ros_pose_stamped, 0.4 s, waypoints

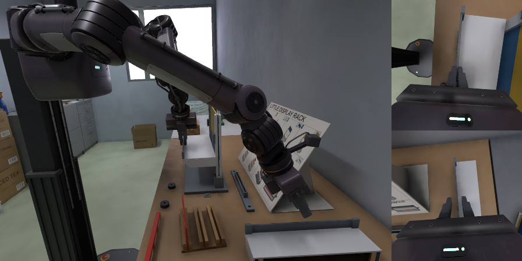R 700 -387 97, 49 0 -87, 0 -100 0, 24. L 416 -4 148, 1 33 -94, 100 0 1, 3. Base. Camera 453 -821 416, 2 96 -26, 100 -3 -5
right_pose: {position: {x: 0.7000, y: -0.3867, z: 0.0969}, orientation: {x: -0.968, y: 0.000, z: -0.252, w: 0.001}}
right_gripper: {position: 0.0240}
left_pose: {position: {x: 0.4159, y: -0.0035, z: 0.1480}, orientation: {x: -0.697, y: -0.698, z: -0.120, w: 0.115}}
left_gripper: {position: 0.0032}
base: {forward: 0.0000, left: 0.0000, turn_left: 0.000}

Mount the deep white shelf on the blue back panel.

right_pose: {position: {x: 0.6999, y: -0.3868, z: 0.0969}, orientation: {x: -0.968, y: 0.000, z: -0.251, w: -0.002}}
left_pose: {position: {x: 0.4169, y: -0.0038, z: 0.1375}, orientation: {x: -0.703, y: -0.692, z: -0.119, w: 0.115}}
left_gripper: {position: 0.0000}
base: {forward: -0.0001, left: -0.0003, turn_left: 0.000}
